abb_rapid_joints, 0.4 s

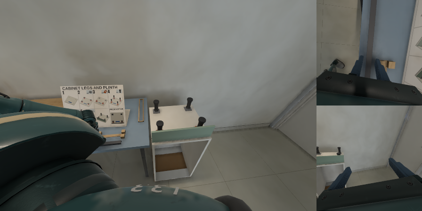R joints -32 8 81 138 110 -73 113, 245 -425 1067, 96 24 -12, 26 -89 38, 110. L joints 59 103 -106 109 -117 58 142, 177 577 777, -17 28 -95, 85 53 0, 34. Torso joints 395. Base. Head 33 39. Camera 101 47 1334, 65 42 -63, 54 -84 0
T_ROB_R: MoveAbsJ [-31.7,7.6,81.1,137.5,109.9,-73.0,113.2], vmax, fine, tool0;
T_ROB_R: g_MoveTo 110.0;
T_ROB_L: MoveAbsJ [58.6,102.7,-105.5,109.2,-117.1,58.1,142.5], vmax, fine, tool0;
T_ROB_L: g_MoveTo 33.7;
Set_torso [394.8];
Set_base [0.0,0.0,0.0];
Set_head [33.0,39.1];

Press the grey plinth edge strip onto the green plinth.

T_ROB_L: MoveAbsJ [57.9,102.4,-106.9,103.8,-112.6,55.7,144.3], vmax, fine, tool0;
Set_base [0.0,0.1,0.0];
